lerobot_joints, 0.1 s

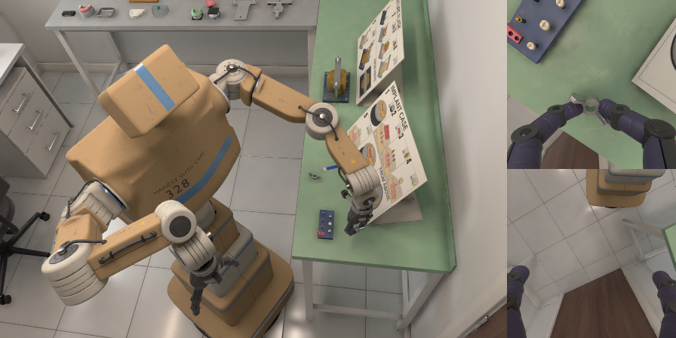R joints 130 25 -105 106 -83 36 78, 359 -199 377, 0 0 -100, 0 100 0, 126, tips 0 -74 146, 0 74 147. L joints 80 15 -108 43 -68 7 15, 492 277 65, 1 0 -100, 29 96 0, 14, tips 0 15 145, 0 -16 145. Torso joints 637. Base. Camera 744 -334 1384, -43 37 -82, 77 62 -12
{"right_j1.pos": 130.4, "right_j2.pos": 24.5, "right_j3.pos": -104.8, "right_j4.pos": 105.6, "right_j5.pos": -83.1, "right_j6.pos": 35.6, "right_j7.pos": 78.4, "right_grip.pos": 100, "right_thumb_x.pos": 0.0, "right_thumb_y.pos": -74.4, "right_thumb_z.pos": 146.1, "right_index_x.pos": 0.0, "right_index_y.pos": 73.7, "right_index_z.pos": 146.7, "left_j1.pos": 80.0, "left_j2.pos": 15.3, "left_j3.pos": -108.1, "left_j4.pos": 43.4, "left_j5.pos": -67.8, "left_j6.pos": 7.4, "left_j7.pos": 14.6, "left_grip.pos": 11, "left_thumb_x.pos": 0.0, "left_thumb_y.pos": 14.9, "left_thumb_z.pos": 145.1, "left_index_x.pos": 0.0, "left_index_y.pos": -15.6, "left_index_z.pos": 145.4, "t1.pos": 637.3, "forward.pos": 0.0, "left.pos": 0.0, "turn_left.pos": 0.0}

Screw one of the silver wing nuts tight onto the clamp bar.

{"right_j1.pos": 130.4, "right_j2.pos": 24.5, "right_j3.pos": -104.8, "right_j4.pos": 105.6, "right_j5.pos": -83.0, "right_j6.pos": 35.5, "right_j7.pos": 78.5, "right_grip.pos": 100, "right_thumb_x.pos": 0.0, "right_thumb_y.pos": -74.4, "right_thumb_z.pos": 146.1, "right_index_x.pos": 0.0, "right_index_y.pos": 73.6, "right_index_z.pos": 146.8, "left_j1.pos": 87.7, "left_j2.pos": 20.9, "left_j3.pos": -107.8, "left_j4.pos": 56.2, "left_j5.pos": -72.8, "left_j6.pos": 8.2, "left_j7.pos": 20.4, "left_grip.pos": 0, "left_thumb_x.pos": 0.0, "left_thumb_y.pos": 3.9, "left_thumb_z.pos": 140.8, "left_index_x.pos": 0.0, "left_index_y.pos": 1.0, "left_index_z.pos": 138.3, "t1.pos": 637.4, "forward.pos": 0.0, "left.pos": -0.1, "turn_left.pos": 0.0}
